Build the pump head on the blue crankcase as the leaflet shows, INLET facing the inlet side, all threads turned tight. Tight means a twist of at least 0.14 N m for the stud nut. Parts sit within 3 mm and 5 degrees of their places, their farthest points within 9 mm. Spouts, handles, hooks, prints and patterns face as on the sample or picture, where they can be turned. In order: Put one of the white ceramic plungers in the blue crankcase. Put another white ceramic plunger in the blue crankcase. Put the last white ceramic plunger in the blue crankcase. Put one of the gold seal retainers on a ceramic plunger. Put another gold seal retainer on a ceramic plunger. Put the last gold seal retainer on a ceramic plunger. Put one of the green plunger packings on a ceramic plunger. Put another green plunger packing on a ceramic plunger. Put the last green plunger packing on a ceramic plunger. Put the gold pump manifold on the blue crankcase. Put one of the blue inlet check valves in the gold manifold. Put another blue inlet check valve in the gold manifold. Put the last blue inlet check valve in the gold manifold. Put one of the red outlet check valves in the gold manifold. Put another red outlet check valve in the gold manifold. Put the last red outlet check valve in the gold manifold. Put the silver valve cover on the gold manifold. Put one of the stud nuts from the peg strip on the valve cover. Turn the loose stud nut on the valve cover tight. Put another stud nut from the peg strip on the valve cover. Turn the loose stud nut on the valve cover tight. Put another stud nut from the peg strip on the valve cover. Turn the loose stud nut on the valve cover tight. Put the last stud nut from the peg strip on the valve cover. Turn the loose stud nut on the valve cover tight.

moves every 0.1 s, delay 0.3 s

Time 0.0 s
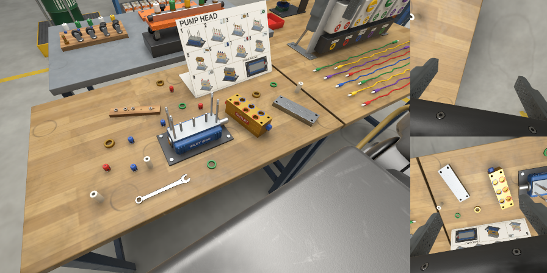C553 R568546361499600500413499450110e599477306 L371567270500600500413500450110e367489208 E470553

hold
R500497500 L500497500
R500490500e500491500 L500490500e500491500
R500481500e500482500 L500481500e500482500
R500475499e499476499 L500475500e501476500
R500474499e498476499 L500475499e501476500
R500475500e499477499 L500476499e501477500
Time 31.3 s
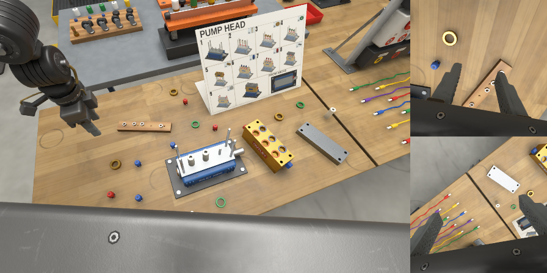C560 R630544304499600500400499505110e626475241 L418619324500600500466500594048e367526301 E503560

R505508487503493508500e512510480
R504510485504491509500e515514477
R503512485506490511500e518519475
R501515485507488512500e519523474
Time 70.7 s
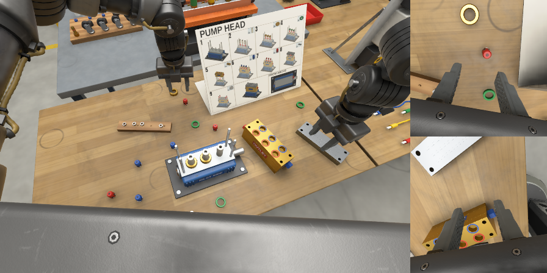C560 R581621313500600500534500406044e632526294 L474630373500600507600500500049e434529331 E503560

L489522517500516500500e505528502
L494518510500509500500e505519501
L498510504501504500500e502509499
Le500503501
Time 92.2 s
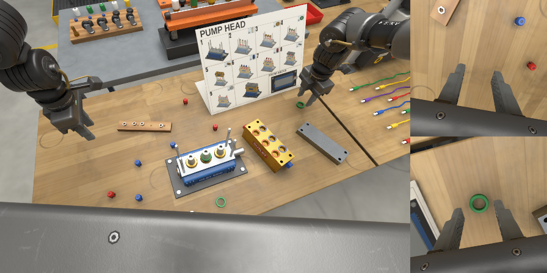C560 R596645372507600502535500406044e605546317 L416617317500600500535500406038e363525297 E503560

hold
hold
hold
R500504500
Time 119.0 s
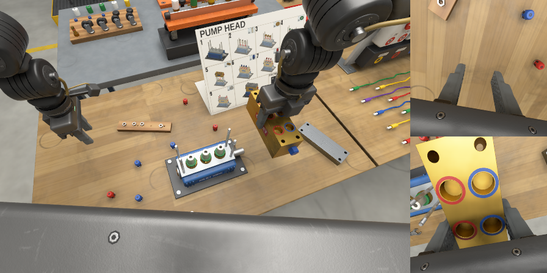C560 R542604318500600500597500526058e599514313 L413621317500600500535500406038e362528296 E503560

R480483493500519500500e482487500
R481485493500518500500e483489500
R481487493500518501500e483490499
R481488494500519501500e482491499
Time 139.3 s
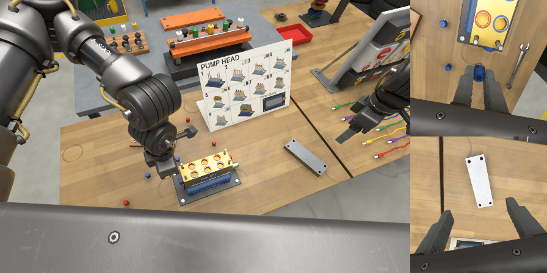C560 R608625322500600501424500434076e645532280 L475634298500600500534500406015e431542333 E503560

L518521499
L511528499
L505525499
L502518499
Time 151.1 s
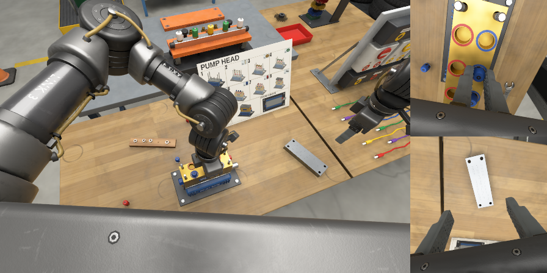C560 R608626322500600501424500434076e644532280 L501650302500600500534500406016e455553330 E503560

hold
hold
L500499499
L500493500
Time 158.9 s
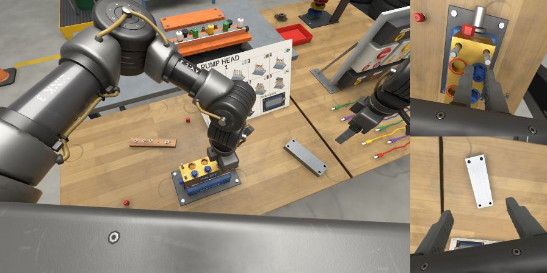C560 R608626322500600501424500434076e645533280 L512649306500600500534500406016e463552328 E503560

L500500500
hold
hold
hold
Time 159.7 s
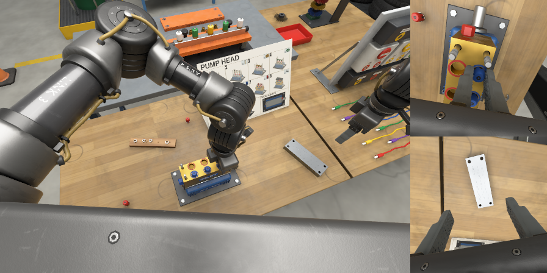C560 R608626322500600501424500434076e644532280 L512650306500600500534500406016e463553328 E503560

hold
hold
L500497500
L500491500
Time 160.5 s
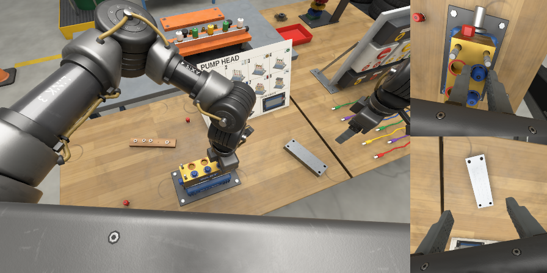C560 R608626322500600501424500434076e644532280 L512649306500600500535500406023e463552328 E503560

L497479531500519500508
L496490541500525500500
L494504546500528500500
L494518548500529500500
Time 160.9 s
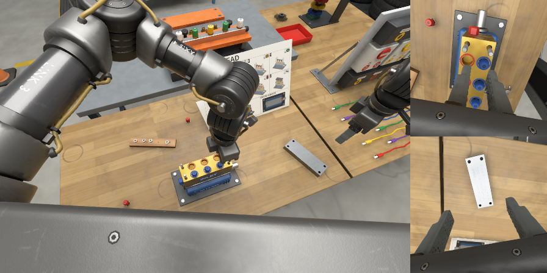C560 R608626322500600501424500434076e644533280 L511637310500600501526501404023e460543329 E503560

L495531545500527500500
L496543538501524500500
L497550530501519500500
L498552521501514500500
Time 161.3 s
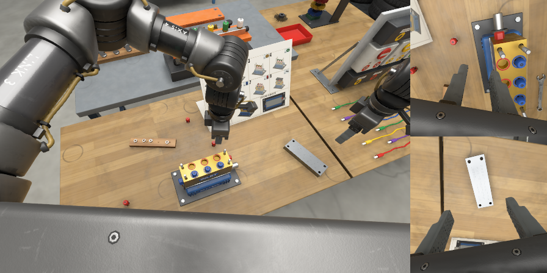C560 R608626322500600501424500434076e644532280 L509638327500600500489500401031e455540330 E503560

L499548513501508500500
L499542507501505500500
L500534502e505531494
L500524500
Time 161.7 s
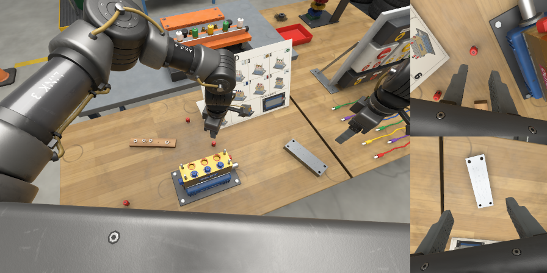C560 R608626322500600501424500434076e644532280 L508656341500600500462500407031e459552329 E503560

L500514500
L500506500
hold
hold
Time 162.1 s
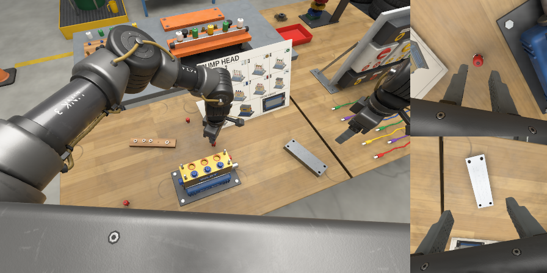C560 R608626322500600501424500434076e644533280 L508671342500600501458500409031e461564327 E503560

hold
L500504500
L500510500499500500500e501513497
L500516500e501520495
L500519500e502520494
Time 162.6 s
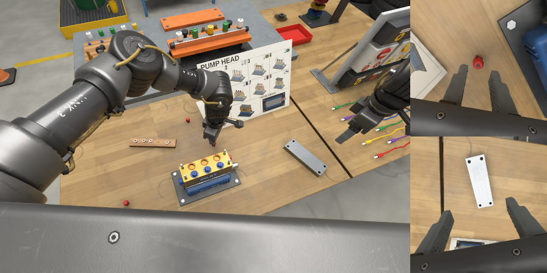C560 R608626322500600501424500434076e644533280 L508672342500600501458501409031e461565327 E503560

L500517501
L500513500
L500507500
hold
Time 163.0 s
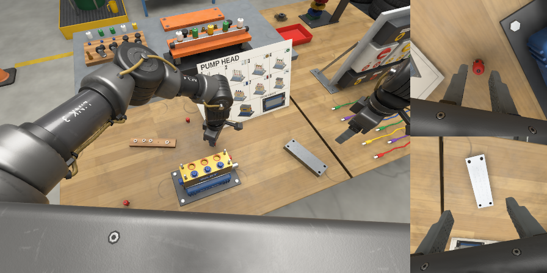C560 R608626322500600501424500434076e644532280 L508678343500600500458500409031e462572325 E503560

hold
L500500500500500500469
hold
hold
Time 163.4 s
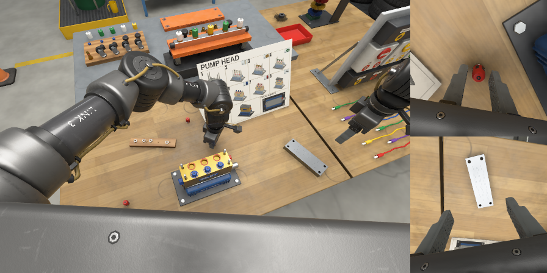C560 R608626322500600501424500434076e644532280 L508682343500600500458500409031e463574324 E503560

hold
hold
hold
L499493500
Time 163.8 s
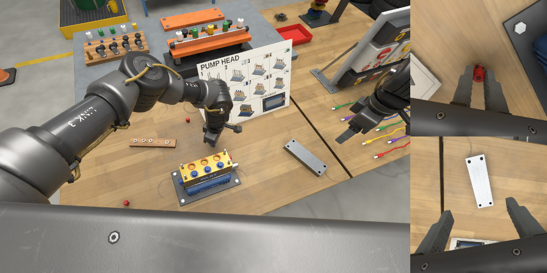C560 R608626322500600501424500434076e644532280 L508682343500600500458500409016e463574324 E503560

L499486500
L499473499500501500500
L499462495
L497450490500504500500
L495445483499506500500
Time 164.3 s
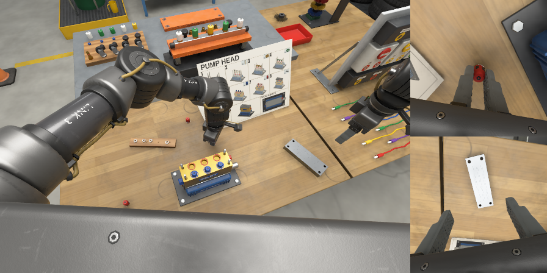C560 R608626322500600501424500434076e644532280 L508678343500600500458500409015e462572325 E503560

L492444474499510500500
L490449465499513500500
L487458458500515501500
L486466454500517501500
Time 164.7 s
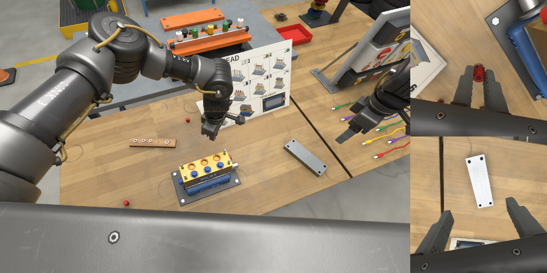C560 R608626322500600501424500434076e644532280 L507657338500600500453501412015e456558329 E503560

L487478456499516500500
L488488461499515500500
L490499468499512501500
L493506476499509501500
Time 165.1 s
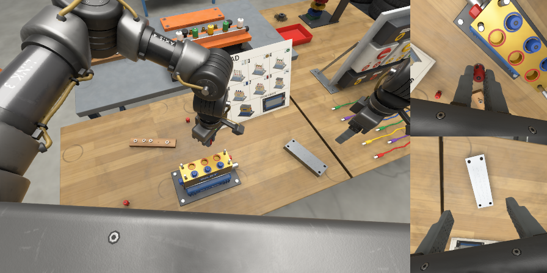C560 R608626322500600501424500434076e644533280 L502641321500600501435501424015e450544331 E503560

L496511486
L498512494499502500500
L499508499
hold
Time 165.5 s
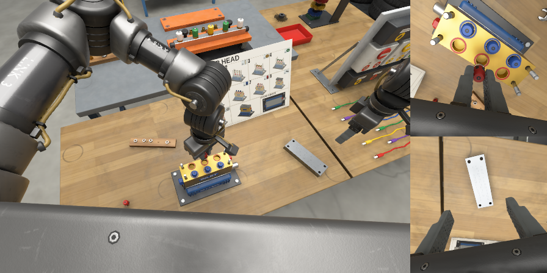C560 R608626322500600501424500434076e644532280 L498641310500600500424500435015e449543331 E503560

hold
hold
hold
L501502500501500500500
L501504499
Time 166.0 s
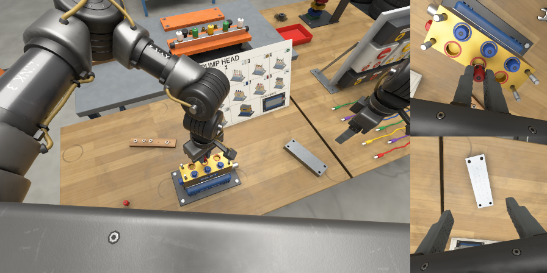C560 R608626322500600501424500434076e644532280 L498644309500600500423500436015e449546331 E503560

L501506499
L501506500
L500506500
L500506500
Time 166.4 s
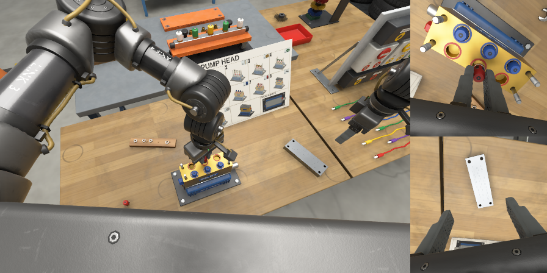C560 R608626322500600501424500434076e644532280 L498645309500600500423500436015e450546331 E503560

L500506500
L500506500
L500508499
L500510499
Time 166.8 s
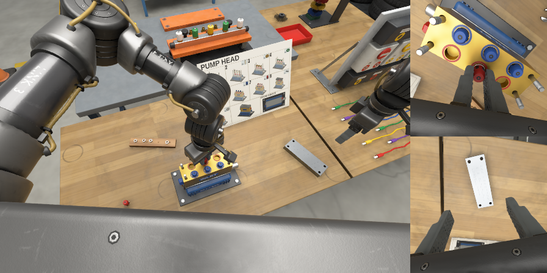C560 R608626322500600501424500434076e644533280 L498647309500600500423500436015e451548331 E503560

L500511500
L500511500
L500511500
L500511500
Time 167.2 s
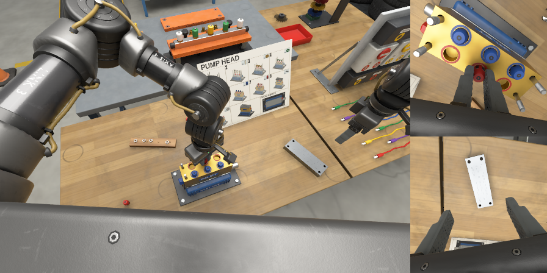C560 R608626322500600501424500434076e645533280 L498649309500600501423500436015e451550331 E503560

L500511500
L500500500
hold
hold
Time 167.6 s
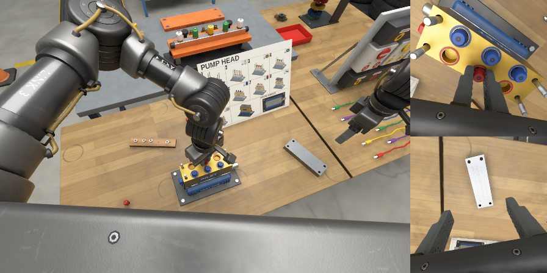C560 R608626323500600501424501434076e645533280 L498650309500600501423500436015e451551332 E503560

hold
hold
hold
L501500500500500500510
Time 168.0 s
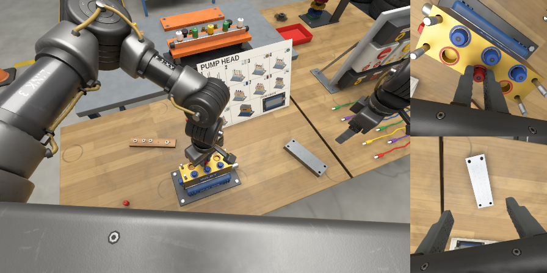C560 R608626322500600501424500434076e644532280 L498650309500600500423500436015e451551331 E503560

L501500499500500500508
hold
hold
L499498500
L499493500
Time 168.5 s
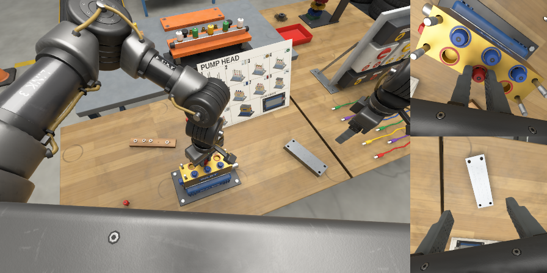C560 R608626322500600501424500434076e644532280 L498650309500600500423500436023e451551331 E503560

L499487501
L499480502500498499500
L498478506500494499500
L495480515500486499500
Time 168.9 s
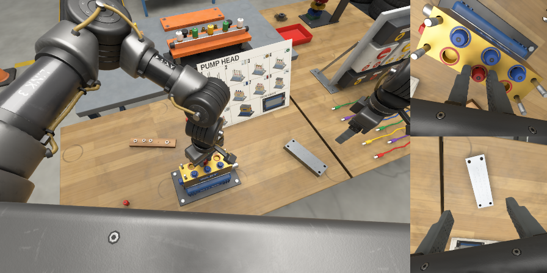C560 R608626322500600501424500434076e644532280 L498649309500600500423500436023e451550331 E503560

L492485525499477499500
L489490536498468498500
L487495542498463498507
L486499544499461497500
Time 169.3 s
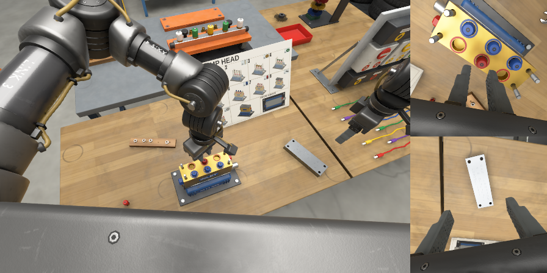C560 R608626322500600501424500434076e644533280 L497641312501600501430501429023e447544332 E503560

L487502544500460497500
L487504545500459497500
L487505545500460497500
L487507545501461497500
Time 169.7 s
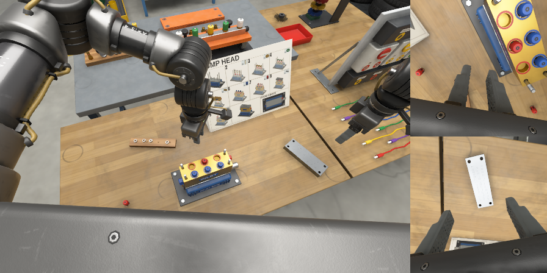C560 R608626322500600501424500434076e645532280 L493638327504600499472500404024e435544333 E503560

L486509546502460497500
L486512546502460497500
L486515546502460497500
L487518544502462498500
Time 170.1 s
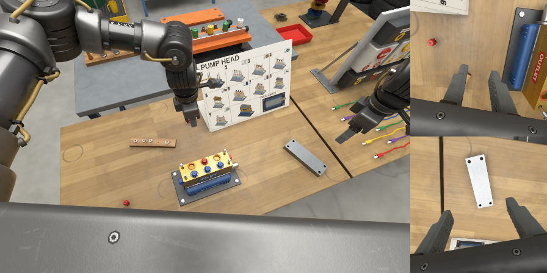C560 R608626322500600501424500434076e644533280 L487640346508600503529500404030e427548332 E503560

L488520539503466499500
L491522530502473499500
L494525520502482499500
L498531510
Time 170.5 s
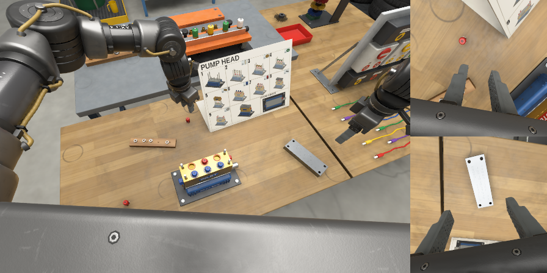C560 R608626322500600501424500434076e645532280 L482646364508599509575500434030e426555332 E503560

L499535503501498500500
L500536500
L501534500
L501526500
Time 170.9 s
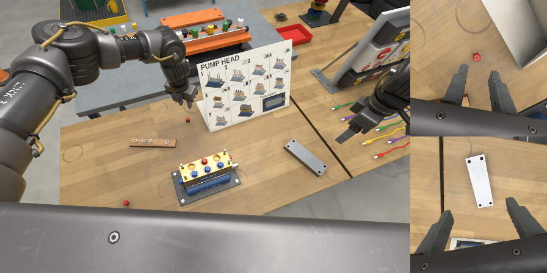C560 R608626322500600501424500434076e644532280 L479657374506599513591500458030e430563331 E503560

L500516500
L500507500
hold
hold
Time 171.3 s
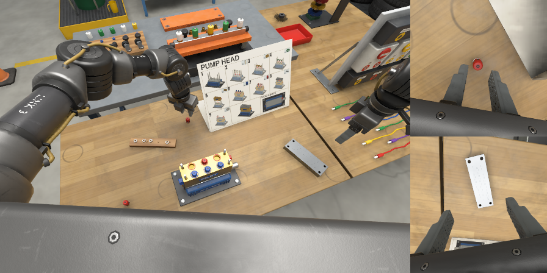C560 R608626322500600501424500434076e644532280 L479670374506599513591500458030e435572329 E503560

L499504500
L499510500
L500517499
L500520499
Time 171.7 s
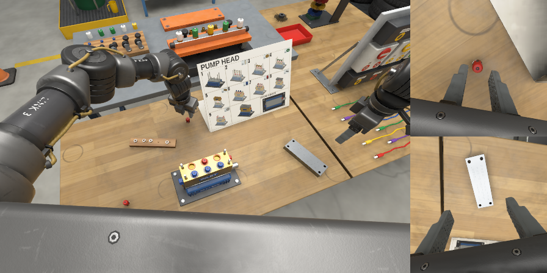C560 R608626322500600501424500434076e644532280 L479672374506599513591500458030e435573329 E503560

L500518499
L500513500
L500507500
hold
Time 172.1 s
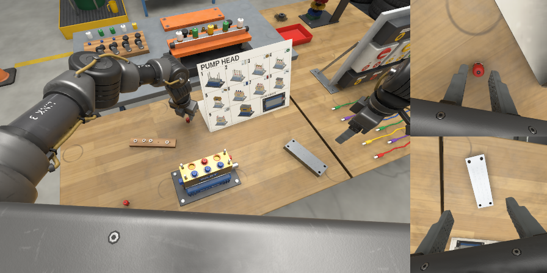C560 R608626322500600501424500434076e644532280 L479678374506599513591500458030e438577327 E503560

hold
L500500499500500500469
hold
hold
hold
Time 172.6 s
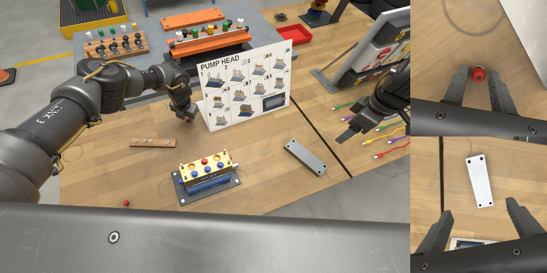C560 R608626322500600501424500434076e644532280 L479682374506599513591500458030e439580326 E503560

hold
hold
hold
hold
